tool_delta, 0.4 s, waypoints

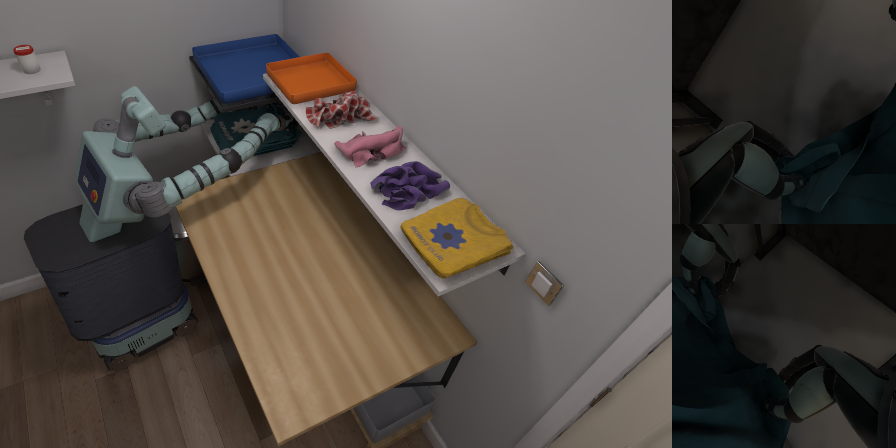R -109 1248 1804, 31 88 37, 56 -48 68, 16, tips 13 23 104, 18 52 105, 3 52 105. L -209 1248 1978, 37 88 28, -70 47 -54, 19, tips 13 -22 104, 18 -53 105, 4 -55 105. Base. Camera 1330, 5 72 69, 100 -7 0

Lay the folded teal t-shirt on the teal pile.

R500497500500500500499t500501500i500500499m500500500 L500502500500500500499t500499500i500500500m500500500
